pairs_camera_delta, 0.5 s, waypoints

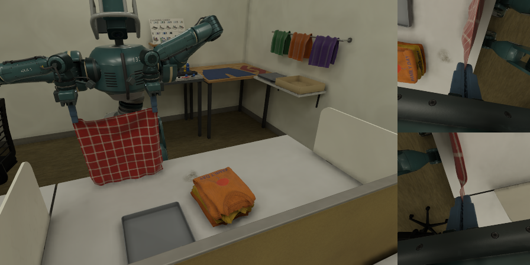R -470 -51 909, -1 89 46, 35 44 -83, 2. L -185 -98 1003, 1 89 46, -35 -43 83, 2. Base. Camera 706, 0 -89 -46

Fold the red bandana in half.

R: position x=+9 y=+44 z=-5 grip=+2 | L: position x=+10 y=+43 z=-6 rotation rx=-0.1 ry=+0.0 rz=+0.0 grip=-2 | base forward=+0 left=+0 turn_left=+0.0
